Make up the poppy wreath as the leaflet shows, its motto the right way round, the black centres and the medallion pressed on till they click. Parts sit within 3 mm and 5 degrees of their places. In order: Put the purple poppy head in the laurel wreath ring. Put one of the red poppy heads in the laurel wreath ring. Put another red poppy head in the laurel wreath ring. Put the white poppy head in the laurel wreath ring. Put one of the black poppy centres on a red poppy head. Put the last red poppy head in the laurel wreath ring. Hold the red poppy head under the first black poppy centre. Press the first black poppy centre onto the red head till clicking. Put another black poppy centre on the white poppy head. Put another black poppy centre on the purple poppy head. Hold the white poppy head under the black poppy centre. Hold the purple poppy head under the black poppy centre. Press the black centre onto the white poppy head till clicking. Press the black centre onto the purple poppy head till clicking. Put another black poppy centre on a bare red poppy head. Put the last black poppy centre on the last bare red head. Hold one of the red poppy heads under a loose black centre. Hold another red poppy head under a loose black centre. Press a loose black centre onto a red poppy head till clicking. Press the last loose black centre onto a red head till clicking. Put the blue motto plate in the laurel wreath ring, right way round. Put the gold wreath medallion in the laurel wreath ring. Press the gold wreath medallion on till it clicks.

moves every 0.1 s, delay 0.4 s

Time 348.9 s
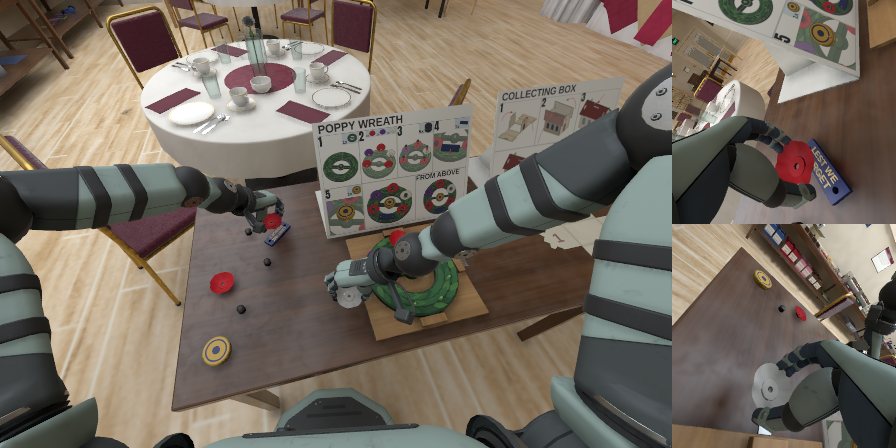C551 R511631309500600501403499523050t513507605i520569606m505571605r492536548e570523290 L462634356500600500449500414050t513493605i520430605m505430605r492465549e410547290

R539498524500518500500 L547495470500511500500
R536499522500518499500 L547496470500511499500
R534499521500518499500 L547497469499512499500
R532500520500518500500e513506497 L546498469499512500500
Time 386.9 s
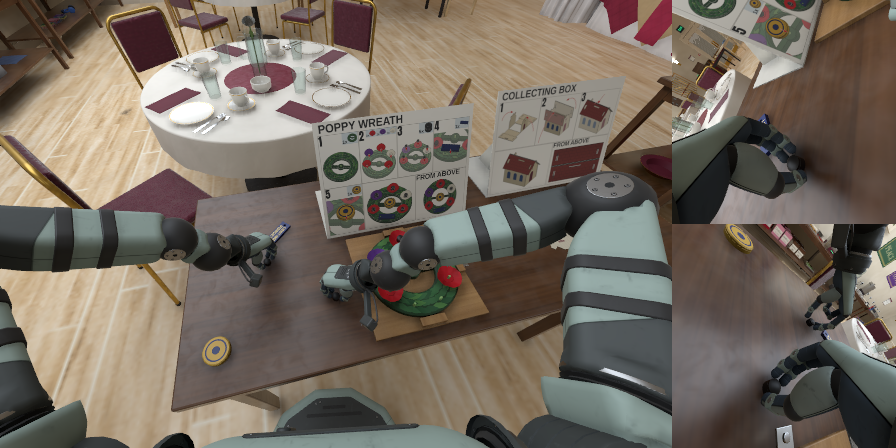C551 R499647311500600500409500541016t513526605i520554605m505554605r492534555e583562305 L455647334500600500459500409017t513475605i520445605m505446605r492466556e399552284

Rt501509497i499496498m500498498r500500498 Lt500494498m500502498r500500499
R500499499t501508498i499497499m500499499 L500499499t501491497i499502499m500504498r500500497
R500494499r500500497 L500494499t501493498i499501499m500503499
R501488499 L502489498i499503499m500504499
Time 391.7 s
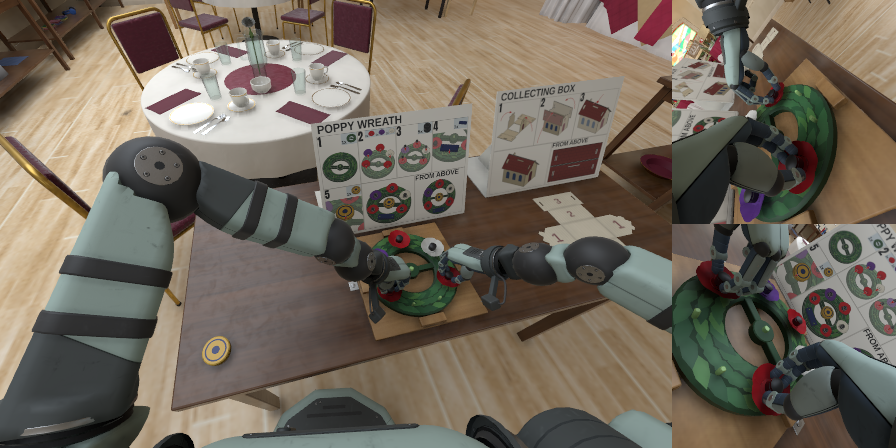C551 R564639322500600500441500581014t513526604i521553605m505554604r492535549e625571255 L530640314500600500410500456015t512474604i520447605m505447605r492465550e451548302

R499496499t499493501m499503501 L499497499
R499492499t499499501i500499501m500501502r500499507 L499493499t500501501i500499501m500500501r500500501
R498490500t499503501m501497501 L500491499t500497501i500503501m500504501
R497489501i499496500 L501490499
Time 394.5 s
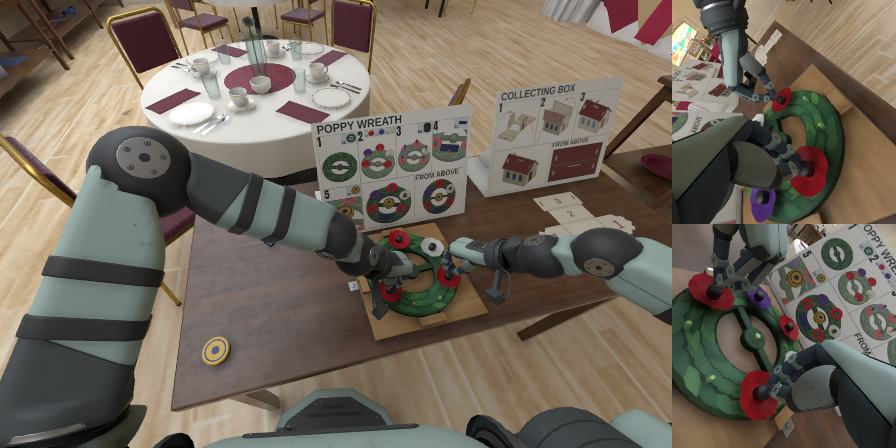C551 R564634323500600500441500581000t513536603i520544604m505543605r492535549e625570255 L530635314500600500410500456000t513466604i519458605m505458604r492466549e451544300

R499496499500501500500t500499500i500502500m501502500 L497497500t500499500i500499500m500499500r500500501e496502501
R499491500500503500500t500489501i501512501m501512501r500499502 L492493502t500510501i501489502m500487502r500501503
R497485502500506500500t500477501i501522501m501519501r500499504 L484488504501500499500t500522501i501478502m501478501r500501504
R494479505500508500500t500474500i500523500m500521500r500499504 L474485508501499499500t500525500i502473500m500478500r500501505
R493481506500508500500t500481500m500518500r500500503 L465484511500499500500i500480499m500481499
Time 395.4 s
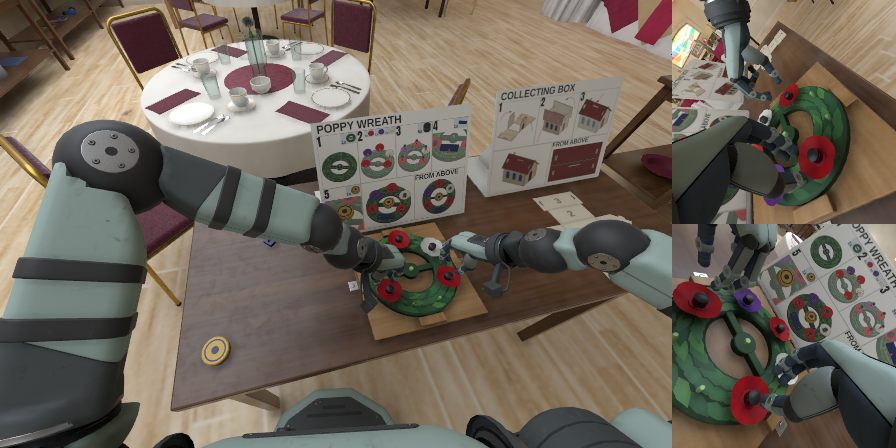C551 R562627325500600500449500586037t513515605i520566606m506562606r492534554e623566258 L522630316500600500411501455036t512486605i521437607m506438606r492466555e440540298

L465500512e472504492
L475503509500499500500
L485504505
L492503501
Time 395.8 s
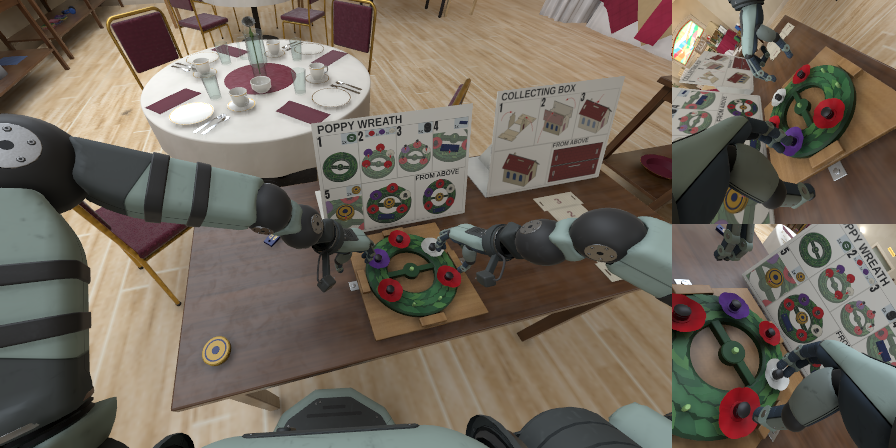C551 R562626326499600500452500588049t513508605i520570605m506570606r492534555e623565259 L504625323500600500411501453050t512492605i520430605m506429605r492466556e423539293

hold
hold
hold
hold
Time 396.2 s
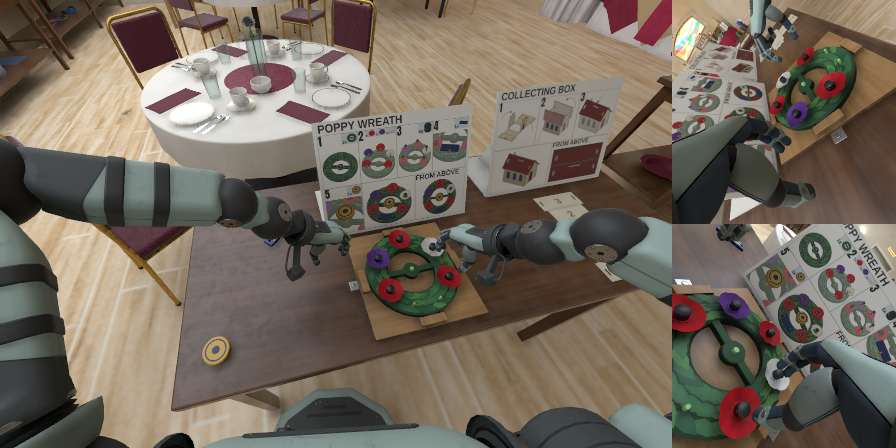C551 R562626326499600500452500588049t513508605i520570605m506571606r492534555e623565259 L495626326500600500412500453050t512492605i520430605m506429605r492466556e417540292

hold
R499498498 L499499499
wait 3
B496501505
B484504519
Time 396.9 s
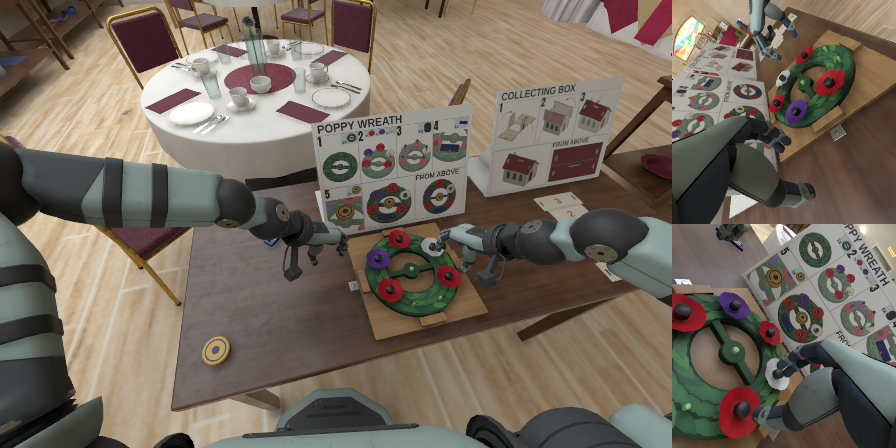C551 R562626326499600500452500588049t513508605i520570605m506571606r492534555e623565259 L494626326500600500412500453050t512492605i520430605m506429605r492466556e417540292

B470507537
B460509549
B459509551
B466508542
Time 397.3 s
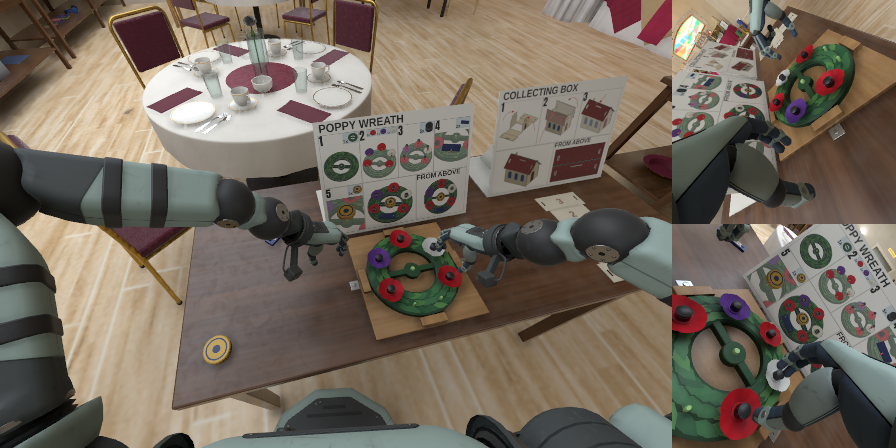C552 R561626325499600499452500588049t513508605i520570605m506571606r492534555e623565257 L494627325500600500412500453050t512492605i520430605m506429605r492466556e416540289

B481505524
B497503513
B511504520
B519509538
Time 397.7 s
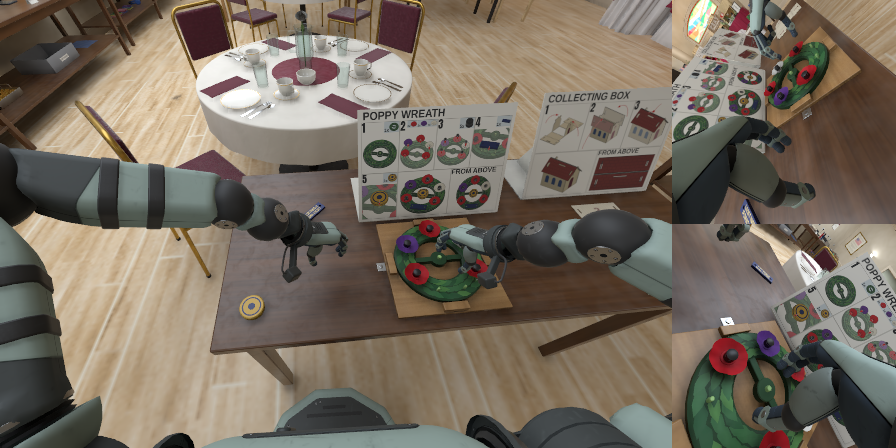C551 R562625327500600501452499588049t513508605i520570605m506571606r492534555e625565261 L495626327501600501412501453050t512492605i520430605m506429605r492466556e418540294

B523513550
B523514550
B518511539
B510506522
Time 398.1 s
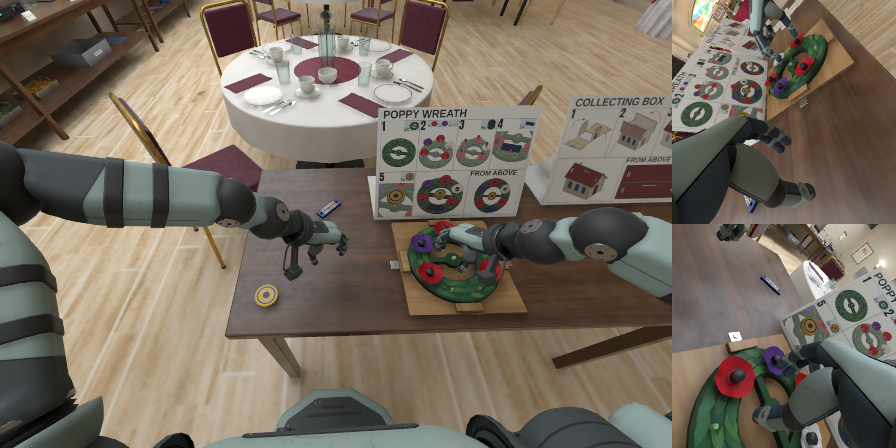C551 R561626326499600500452499588049t513508605i520570605m506571606r492534555e621565260 L494626327499600500412500453050t512492605i520430605m506429605r492466556e415541292

hold
hold
hold
hold
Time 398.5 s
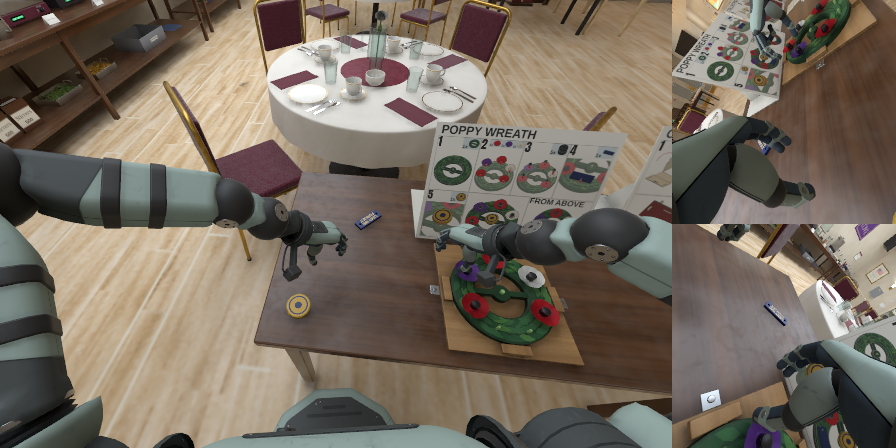C552 R563626325500600500452500588049t513508605i520570605m506571606r492534555e625565257 L495627325501600500412501453050t512492605i520430605m506429605r492466556e419540290

hold
hold
hold
R500499498
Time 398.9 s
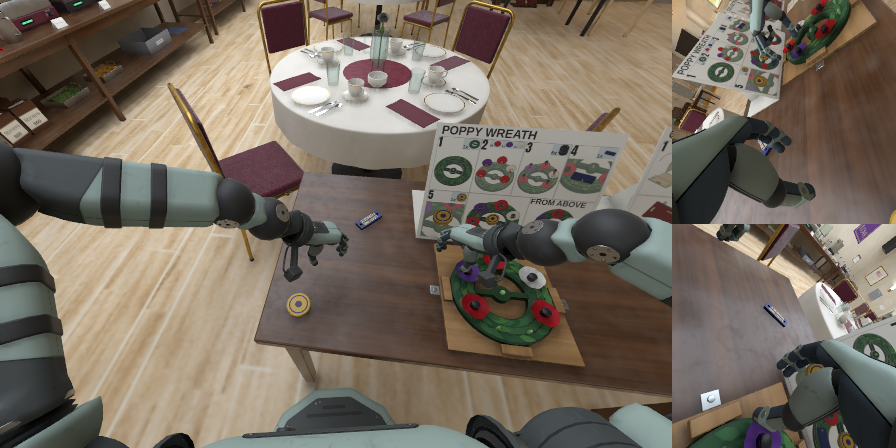C551 R562626326499600500452499588049t513508605i520570605m506571606r492534555e623565259 L494626326500600501412500453050t512492605i520430605m506429605r492466556e417540292

hold
Rt500499500
R497498501500502500500t500496500i500504500m500504500
R495496504500504499500t500493500i500507500m500507500
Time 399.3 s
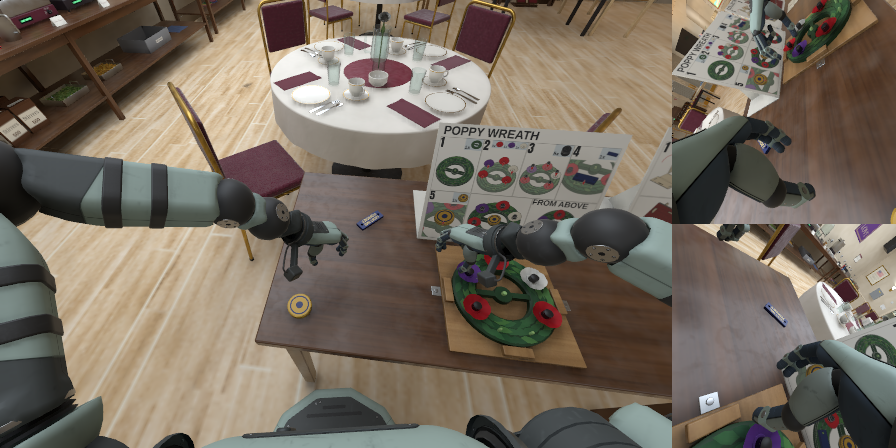C551 R562626326499600500452500588049t513508605i520570605m506571606r492534555e623565259 L494626326500600500412500453050t512492605i520430605m506429605r492466556e417540292

R491496509500508499500t500490500i500510500m500510500
R486497515500513499500t500488500i500511500m500511500
R482499518500516500500t500488499i500509500m500512500
R480501521501518500500t500491498i500507499m500509499
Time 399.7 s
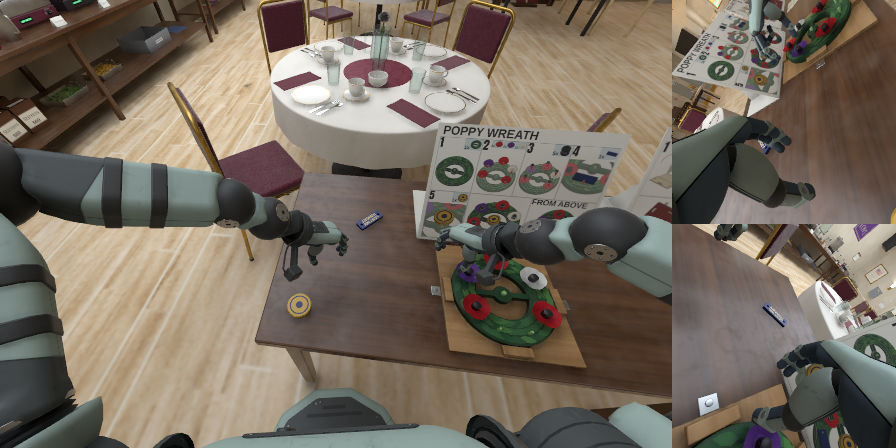C551 R560625327500600500456500590059t513504605i520575605m506575606r492534555e623563261 L494626326500600500412500453050t512492605i520430605m506429605r492466556e417540292

R480502521501519500500i500505499
R480503521500519500500
R480504521500519500500t500499500
R480505521501519500500
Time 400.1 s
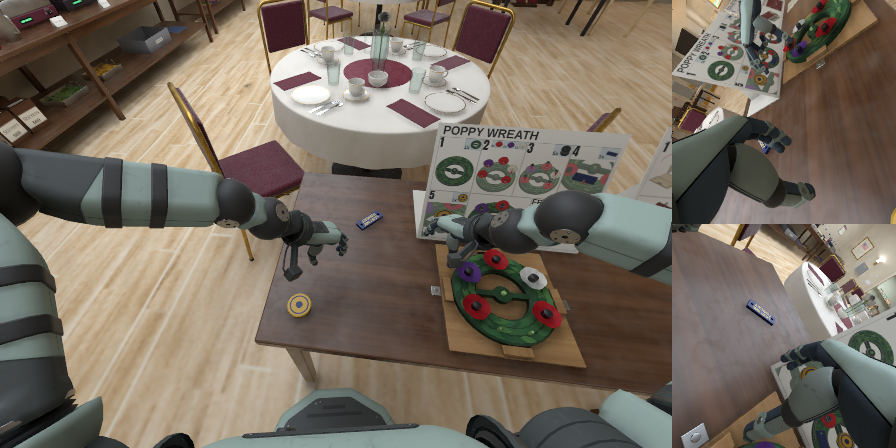C551 R553625336500600500479500598080t513491604i520586605m506588605r492534555e614553275 L494626326500600500412500453050t512492605i520430605m506429605r492466556e417540291

R480505520501519500500
R481506520500519500500
R481506520500519500500e455504528
R481507519500518500500
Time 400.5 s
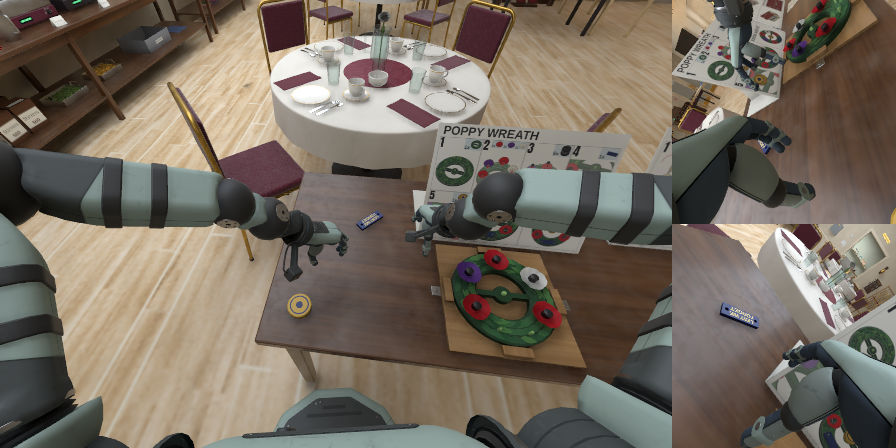C551 R546627344500600500503500600080t512489603i520589604m506589605r492534555e597546291 L495626326500600500412500453050t512492605i520430605m506429605r492466556e417540291

R481508519500518500500e452504520
R482508520500519499500e448502516
R482507520501519500500e447505513
R482508520501519500500e449510510
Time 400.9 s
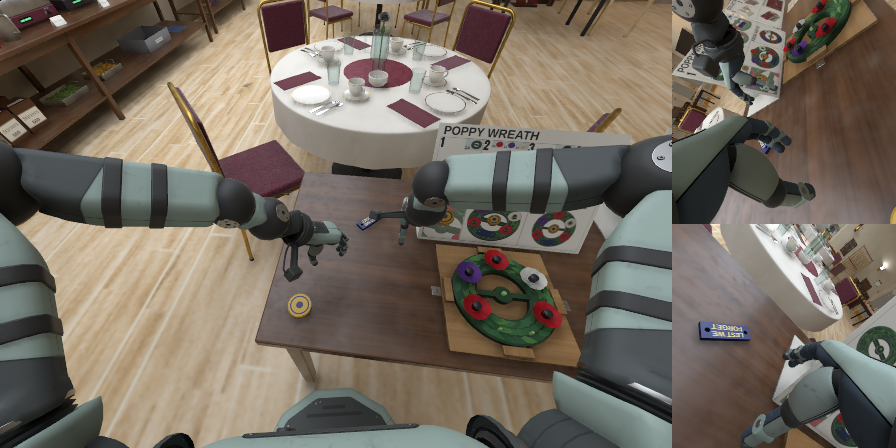C551 R538631353500600500531500595080t513489603i520589604m506589605r492534555e578546302 L495626326500600500412500453050t512492605i520430605m506429605r492466556e417540291

R482509519500518500500e448513507
R482509519500518500500e446517504
R484508517501516500500e451518500
R487507513501513500500
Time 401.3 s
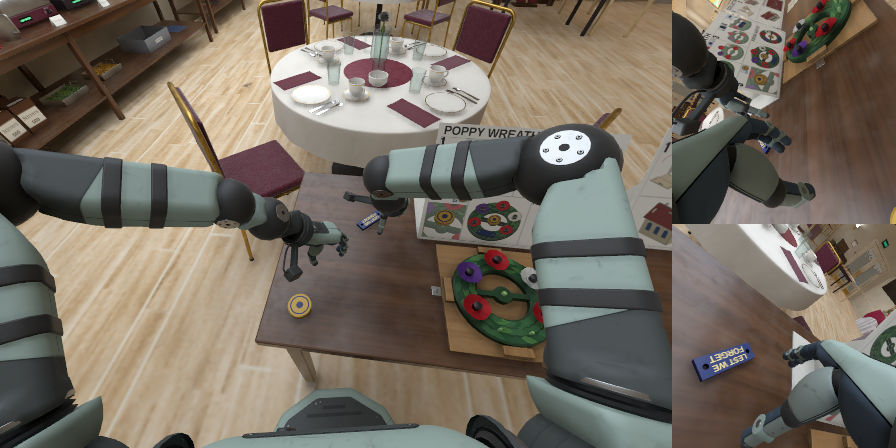C551 R530634362500600500556500583080t513489603i520589604m506589605r492534555e556548308 L495626326500600501412500453050t512492605i520430605m506429605r492466556e418540291

R491505509501510500500
R495503505501506500500
R499502501
R501500499500501500500
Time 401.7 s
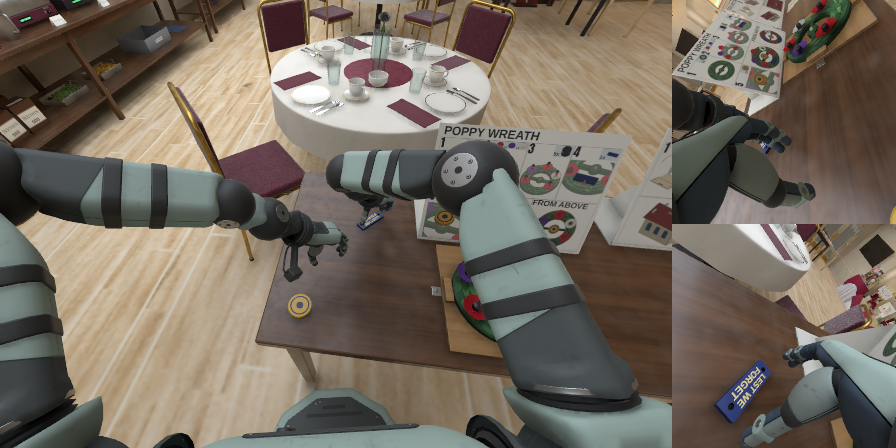C551 R523639370500600500575500566080t513489603i520589604m506589605r492534555e537555308 L495626326500600500412500453050t512492605i520430605m506429605r492466556e418540291

hold
hold
hold
hold
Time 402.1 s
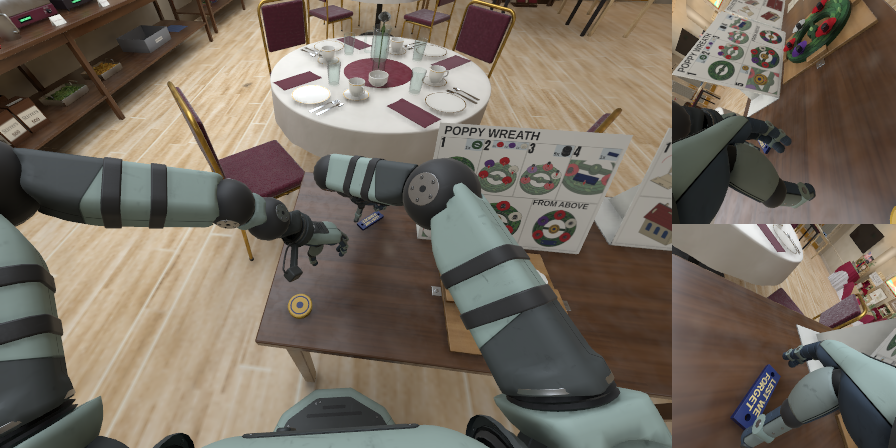C551 R522640371500600500578500562080t513489603i520589604m506589605r492534555e532559308 L495626326500600500412500453050t512492605i520430605m506429605r492466556e418540291

hold
R503500499
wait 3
R501509497500498500500
R502517497
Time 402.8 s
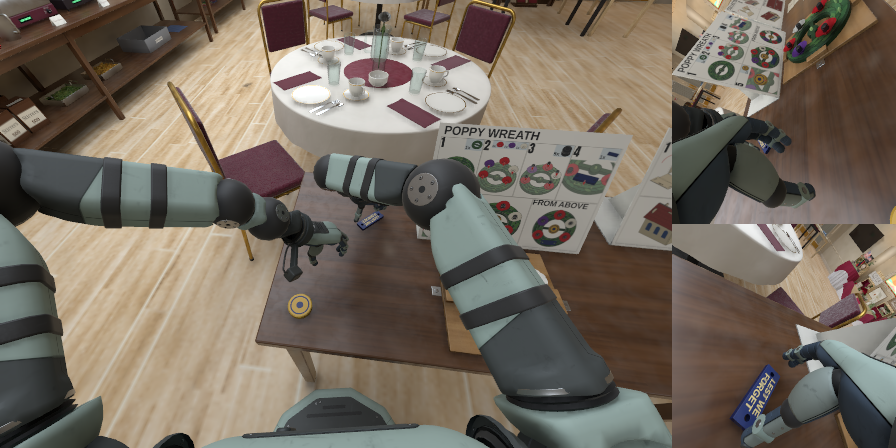C551 R522640371500600500578500562080t513489603i520589604m506589605r492534555e533559308 L495626326500600500412500453050t512492605i520430605m506429605r492466556e418540291

R503518497500499500500
R502514499500499500500t500502501i500498501m500497501
R501508499t500505501i500495501m500494500
Rt500505501
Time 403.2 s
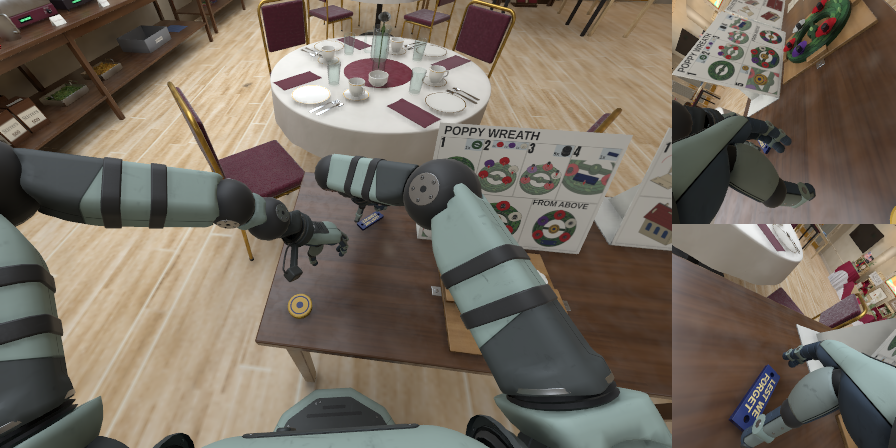C551 R523643371500600500577500564080t513489603i520589604m506589605r492534555e533561308 L495626326500600501412501453050t512492605i520430605m506429605r492466556e418540291

Rt500504501i500495501m500495500
Rt500504501i500499500m500499500
Rt500509502i500497501m500497501r500500499
Rt500511502r500500497
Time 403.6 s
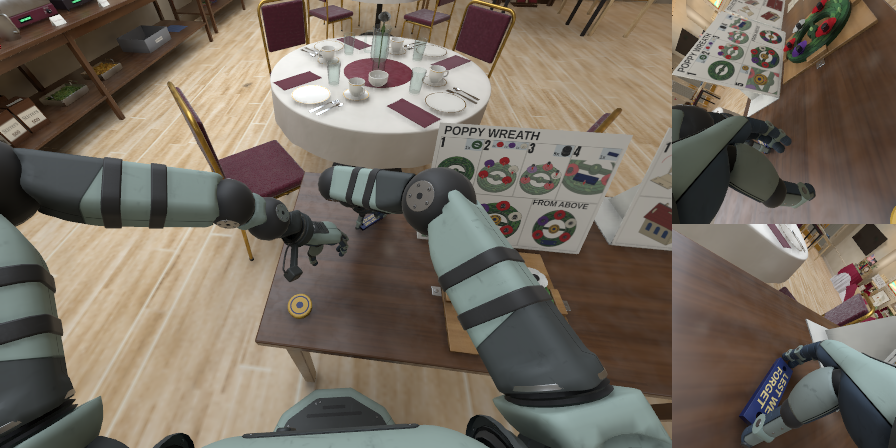C551 R523648371500600500576500564080t513492604i520586605m506585605r492534555e533564309 L495626326500600500412500453050t512492605i520430605m506429605r492466556e418540291

Ri500496501m500496501
Rm500495500
Rt500508501i499495501r500500498
R501494498r500500498
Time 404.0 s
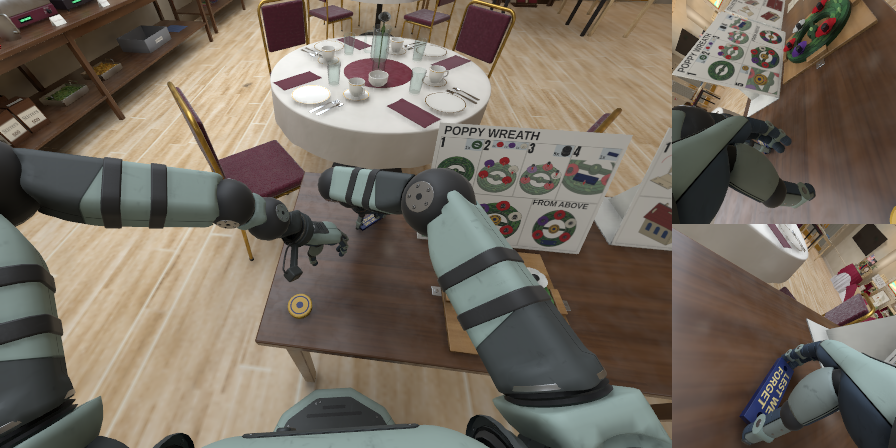C551 R523648371500600500576500564079t513493604i520585605m506585605r492534555e533564309 L495626326500600500412500453050t512492605i520430605m506429605r492466556e418540291

R502489498500499501500
R505487494500495501500i500496501r500500498
R510487489500490500500
R514486484501485500500
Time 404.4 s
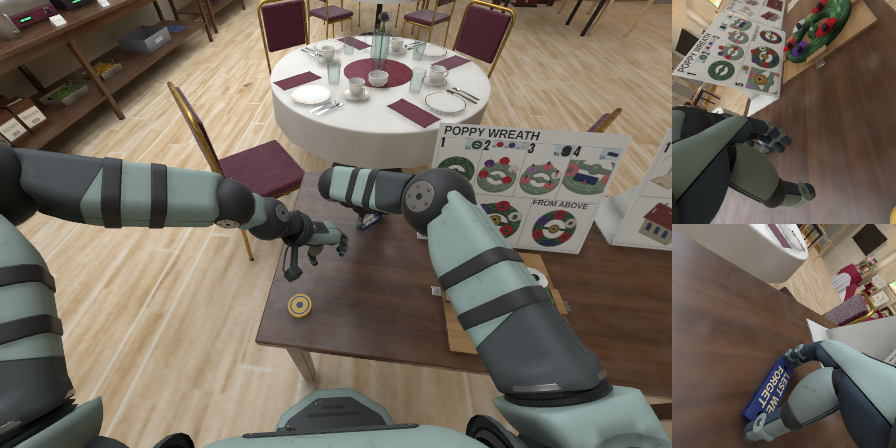C551 R523647371500600500576500565078t513494604i520585605m506585605r492534551e533563309 L495626326500600500412500453050t512492605i520430605m506429605r492466556e418540291

R518486480501483500500r500501499
R519488478500482500500
R519489477499481500500
R519491477500481500500
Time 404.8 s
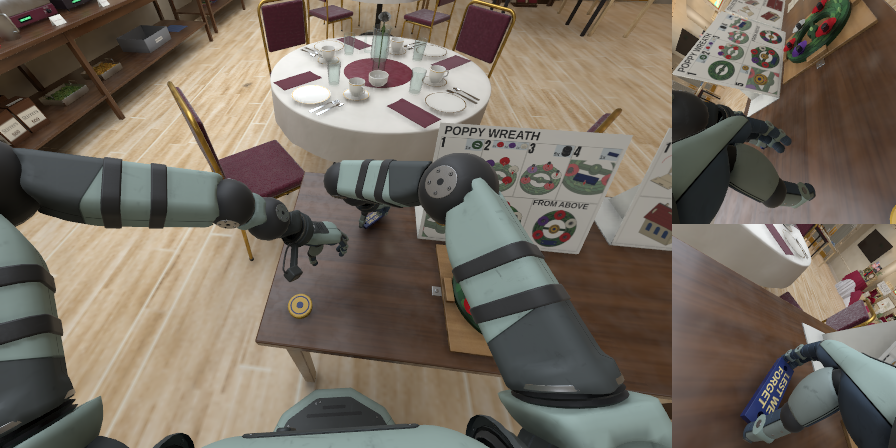C551 R526642368500600500569500572078t513494604i520585605m506584605r492534549e543553308 L495626326500600500412501453050t512492605i520430605m506429605r492466556e418540291

R519492477500481500500
R519492477500481500500
R520493477500481500500
R520494476500481500500
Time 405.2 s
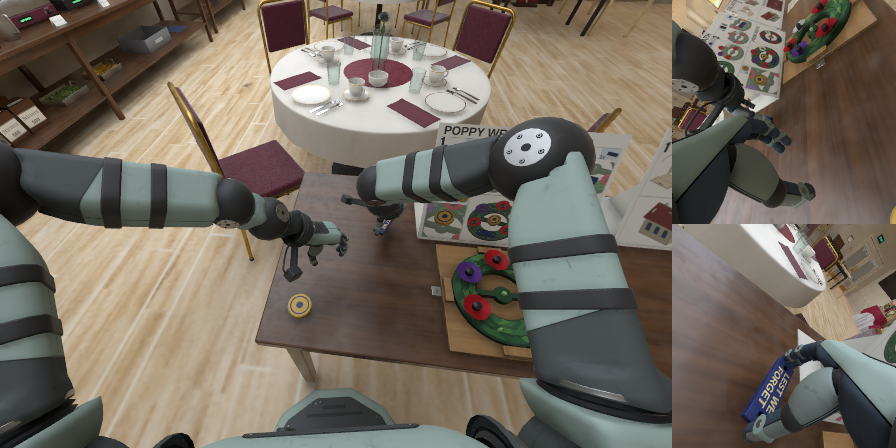C551 R534637359500600500547500588078t513494604i520585605m506584605r492535549e560541305 L495626326500600500412500453050t512492605i520430605m506429605r492466556e417540291

R521494476500481500500
R521494476500481500500e549502473
R520495476499481500500e550507470
R520496476499481500500
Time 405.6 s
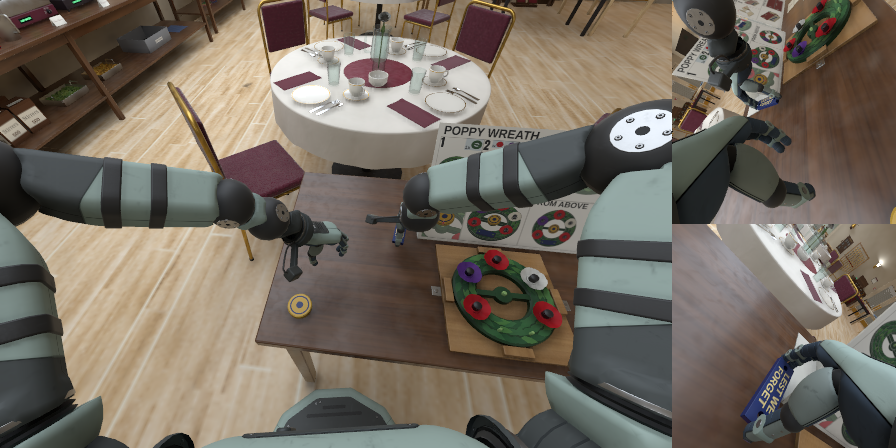C551 R542634349500600500520500598078t513494604i520585605m506584605r492535549e578536297 L495626326500600500412500453050t512492605i520430605m506429605r492466556e417540291

R520496476500481500500
R520497476500481499500
R520497475500481499500
R520497475500481500500
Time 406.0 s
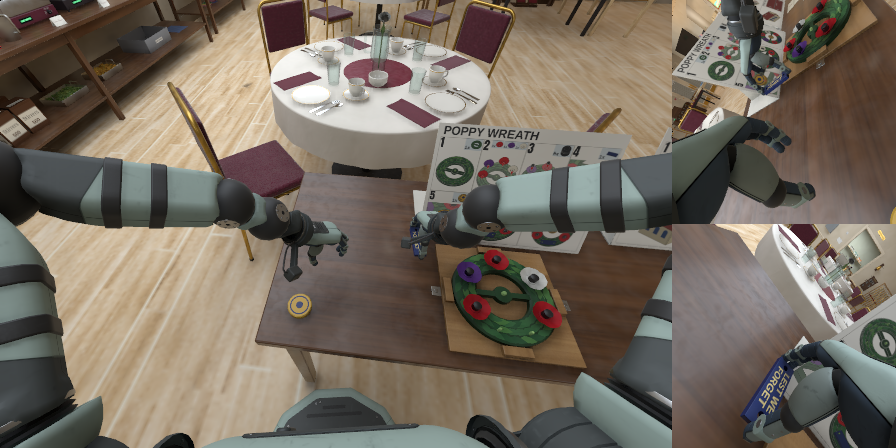C551 R551632339499600500492500600078t513494604i520585605m506584605r492535549e599538284 L495626326500600500412500453050t512492605i520430605m506429605r492466556e417540291

R520497475500481500500e531536455
R518498477499483500500e526544459
R514499480499485500500e519558468
R513499481499485500500e512576473
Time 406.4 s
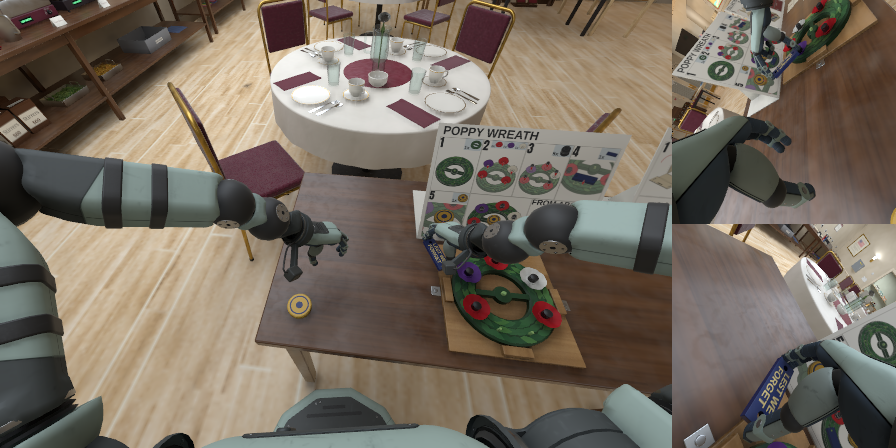C551 R560631328499600500462499593078t513494604i520585605m506585605r492535549e617547265 L494627326500600500412500453050t512492605i520430605m506429605r492466556e417540292

R514499479499484500500e502578480
R517500477499484500500e496555483
R520500474500483500500e497527479
R521499473500482499500e499510480
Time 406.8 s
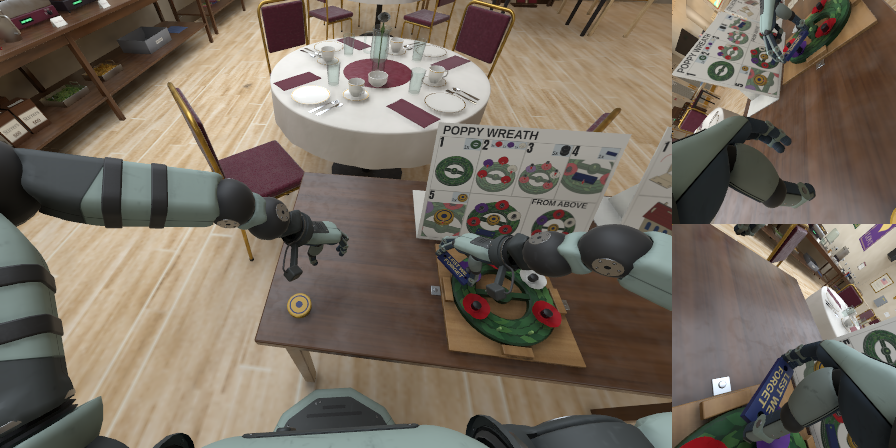C551 R567630321499600500441499580078t513494604i520585605m506585605r492535549e626574250 L494626326500600501412500453050t512492605i520430605m506429605r492466556e417540292

R521499474500481499500e500501484
R521500476500481499500e501495486
R521502476500482499500e502491488
R520502476500482500500e502490489
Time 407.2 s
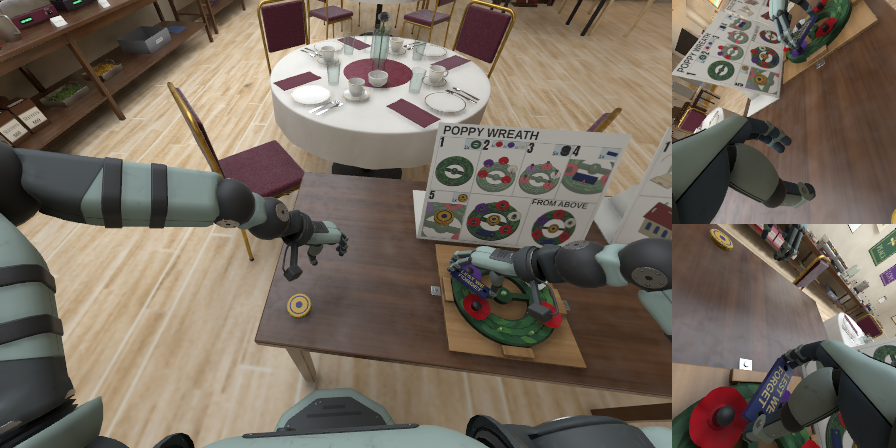C551 R574630312498600501424498565078t513494604i520585605m506585605r492535549e624592241 L494626326500600500412500453050t512492605i520430605m506429605r492466556e417540291

R519503476500481500500e503486493
R519504476500481499500e503481493
R516505480500484499500e503481496
R512506485500488499500e502485498
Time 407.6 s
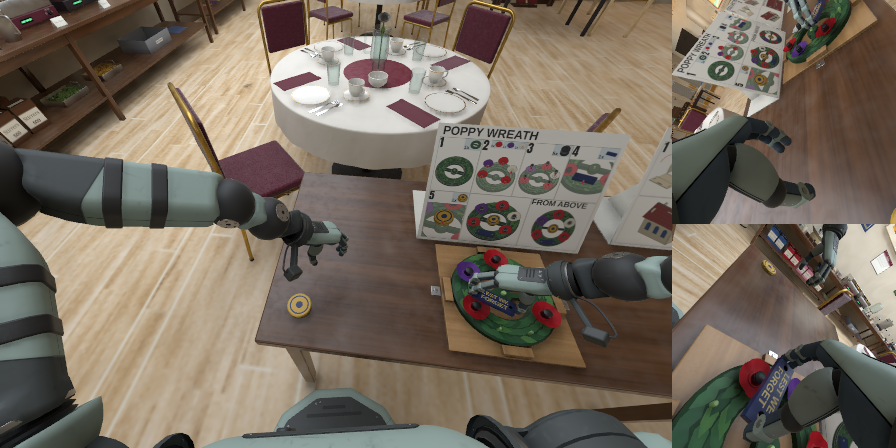C551 R583631303499600501409499542078t513494604i520585605m506585605r492535549e625590235 L494626326500600500412500453050t512492605i520430605m506429605r492466556e417541292

R507505490500492499500e501489499
R504503494500495500500e501493501
hold
R500499498
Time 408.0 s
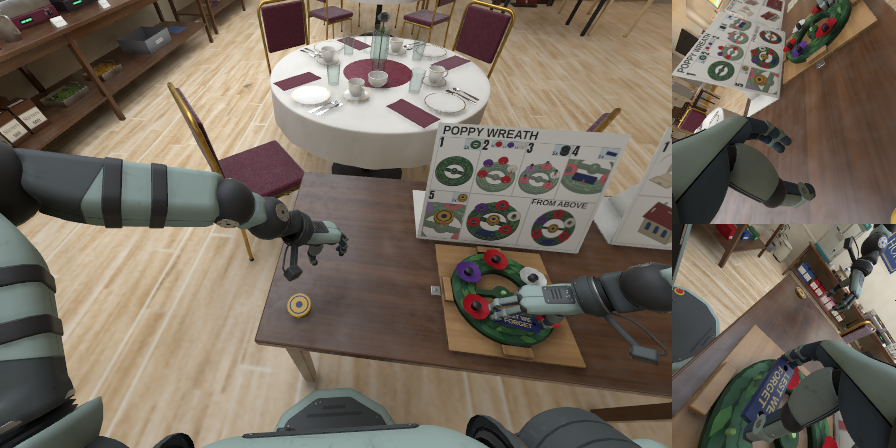C551 R591633294499600500402499517078t513494604i520585605m506585605r492535549e626583232 L494626326500600500412500453050t512492605i520430605m506429605r492466556e417541292

R499499499500500499500
R499499499
R499500499
R499504501500498500500
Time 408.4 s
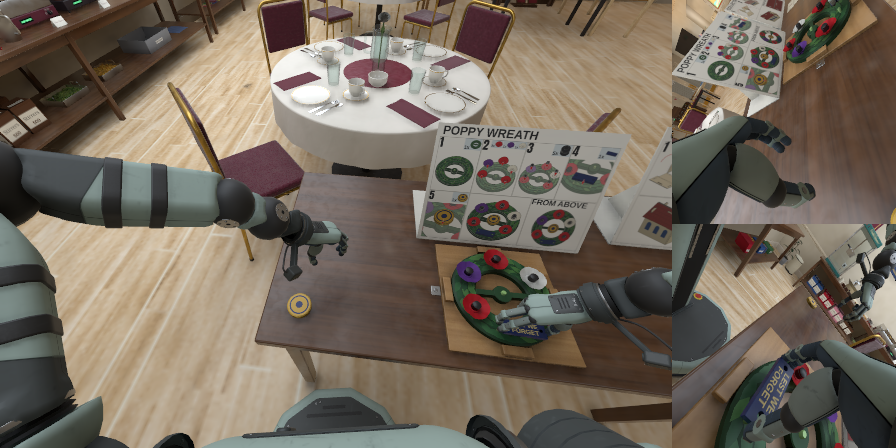C551 R593635292499600500401499511078t513494604i520585605m506585605r492535549e626582232 L494626326500600500412500453050t512492605i520430605m506429605r492466556e417540292

R500508503500497499500
R500508502500497499500e501491506
R499506500
R499507499
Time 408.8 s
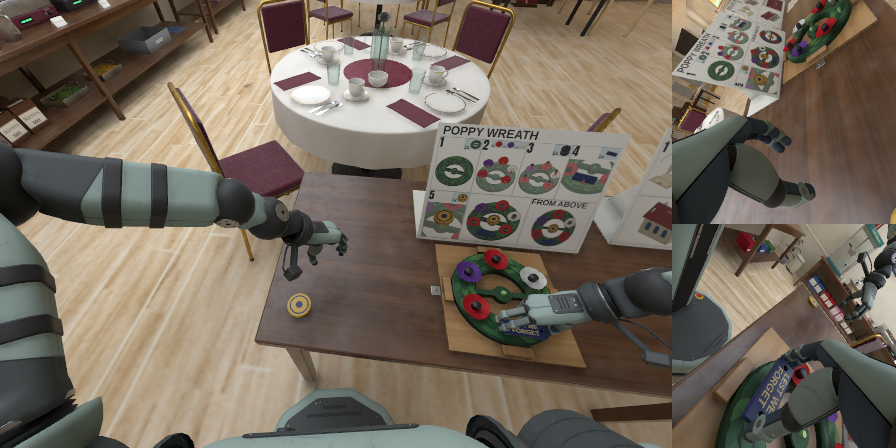C551 R593635292500600500401500511078t513494604i520585605m506585605r492535549e626581233 L494626326500600500412500453050t512492605i520430605m506429605r492466556e417540292

R499508499t501507502i500497501m499497501
R500507499t500502500i500499500m500499500
R500504500t500499500i500501500m501500500e501495502
Rm500501500e501494502
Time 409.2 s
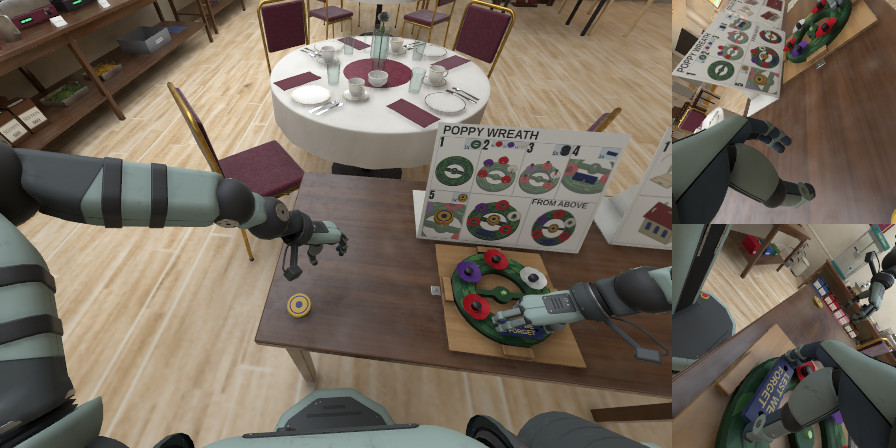C551 R592638293500600500400500507078t513494604i520585605m506585605r492535549e626579234 L494626326500600500412500453050t512492605i520430605m506429605r492466556e417540292

Rt500499500i500501500m500501500
Rt500499500m500501500
Rt500497499i500502499m500503500
Rt500497499i500503499m500504500
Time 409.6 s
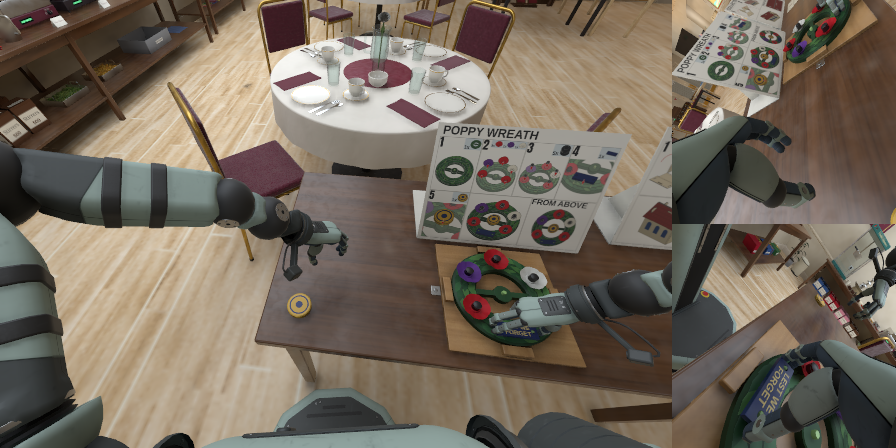C551 R593641293500600500400500507080t513492604i520586605m506585605r492535549e626578234 L494626326500600500412500453050t512492605i520430605m506429605r492466556e417540292

Rt500497499m500504500
Rm500503500
Rm500501500r500500501
R498499499m500499500r500499504
R497499499t500501500i500499500r500499505
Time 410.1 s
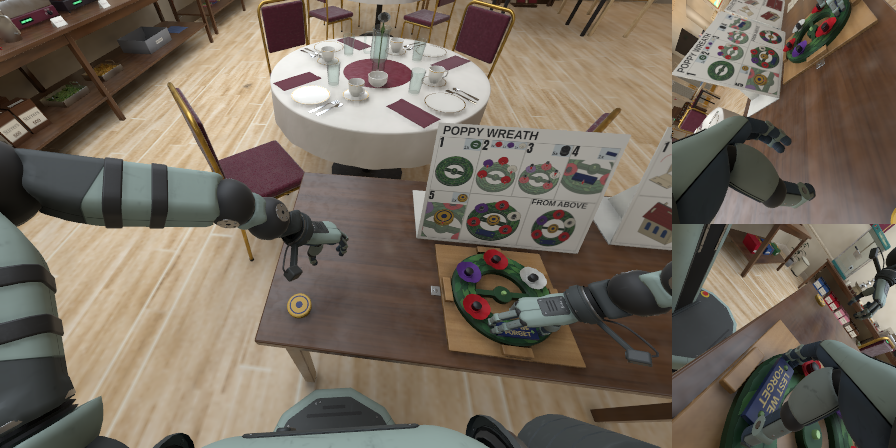C551 R593641293500600500400500507080t513489603i520589604m506589605r492535549e626578234 L494626326500600500412500453050t512492605i520430605m506429605r492466556e417541292

hold
Rr500499503
hold
Rr500500502
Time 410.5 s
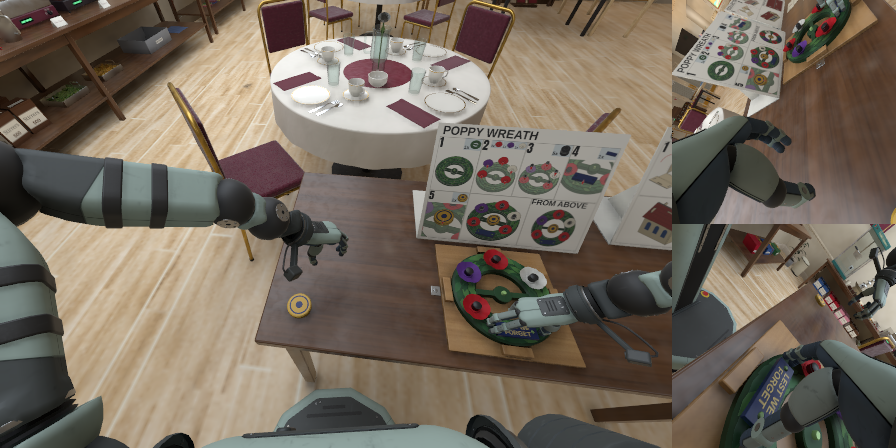C551 R592641293500600500400500507080t513489603i520589604m506590605r492534553e626578234 L494626326500600500412500453050t512492605i520430605m506429605r492466556e417541292

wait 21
R499497499 L495496503500498500500t500503500i500496500m500497500
R499493499 L489493509500495500500t500505500i500495500m500495500
R499488499 L480492517500491500500i500495500
R497485500e500495501 L473492524500487500500
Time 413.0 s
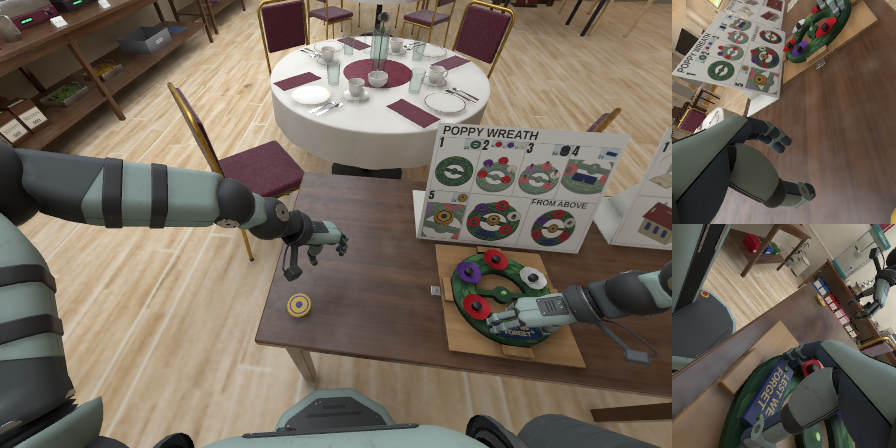C551 R592641293500600500400500507080t512489603i520589604m506590605r492534556e626578234 L494626326500600500412500453050t512492605i520430605m506429605r492466556e417541292

R487486506e501492507 L467494530500485500500
R475488512t500508502i500494501m500498500 L464497533500484500500
R463490517t500511502i500491501m500495500 L462500535500483500500
R454491518500501500500m500492500 L464502534500483500500
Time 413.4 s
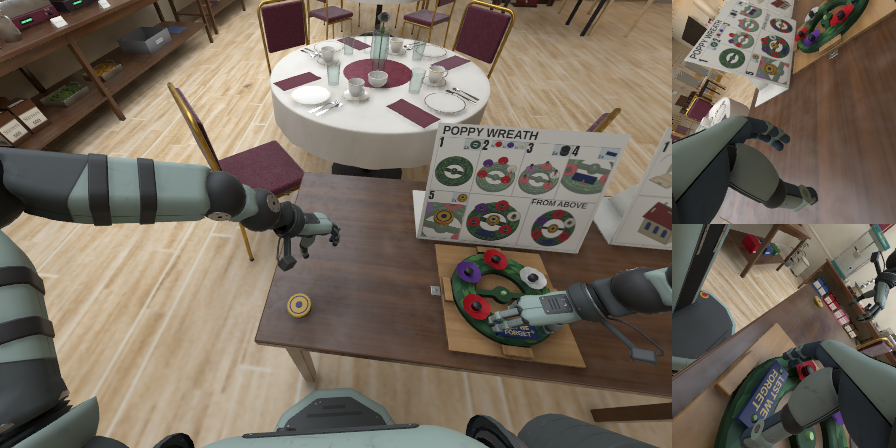C551 R592637293500600500400500507080t513489603i520589604m506590605r492534556e626577234 L487624334500600500419500442059t512496605i520425605m506425605r492466556e413539289

R450494515500502500500i500494500m500495500 L469505528500485500500
R449497513500503500500m500495500 L475507521501489500500
R448498511500504500500m500499500 L483507513501492500500
R447499510501504500500t500505500i500497500m500497500r500500499 L491505507
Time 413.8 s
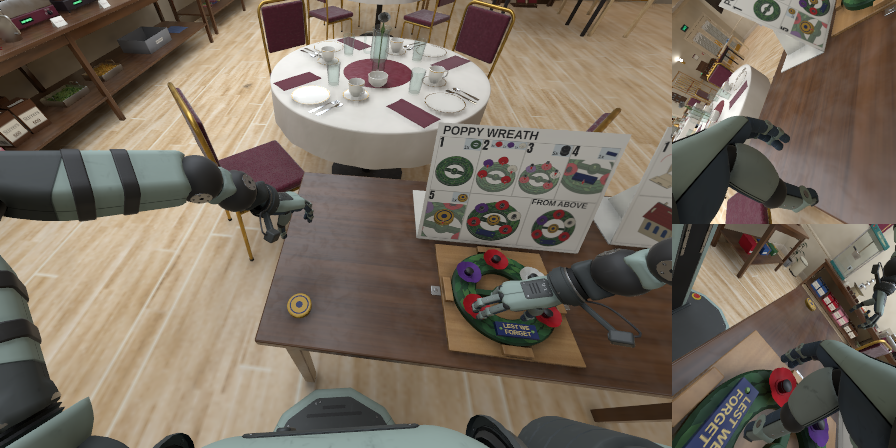C551 R575633300500600500400501508070t513499605i520580605m506584605r492534556e627575242 L470624350500600500438500422059t512497605i520424605m506424605r492466556e410541288

R447500509501504500500t500501500i500500501m500497500r499500500 L496502503500498500500
R447502509500505500500 L499500500
R447503508500506500500t500498500i500501500
R447502507501507500500e478498547
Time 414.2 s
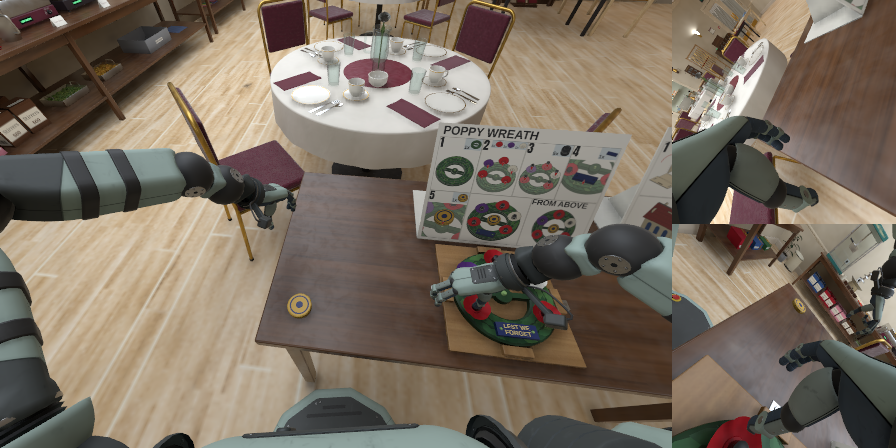C551 R555632304501600500401501513066t513501605i520578605m506581605r492534556e625572256 L464626355500600500445500416059t512497605i520424605m506424605r492466556e409543288

R446503506501507500500r501500500
R447504505501507500500
R447504504501508500500
R446504503501509501500e455500544
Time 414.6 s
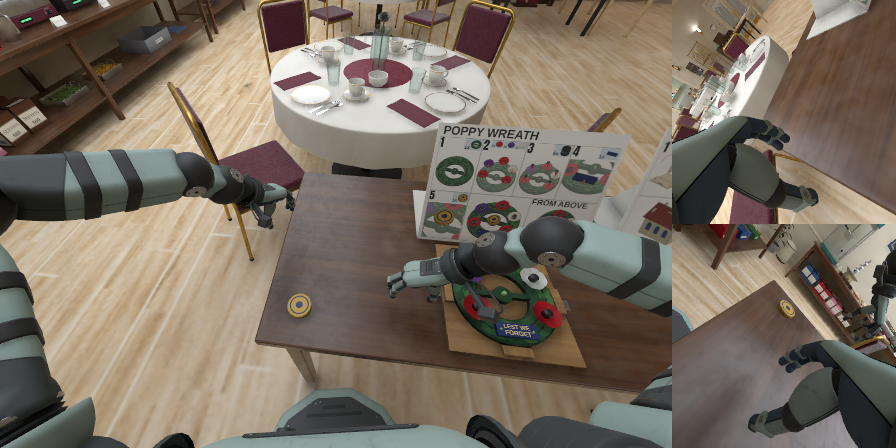C551 R533633307501600499402501521064t513501605i520578605m506579605r491534556e617569276 L464626355500600500446500416059t512497605i520424605m506424605r492466556e409543288

R446505502500510501500e449503541
R447506500500511500500e443502537
R448507498501511500500e440500531
R449506497501511500500e438502525
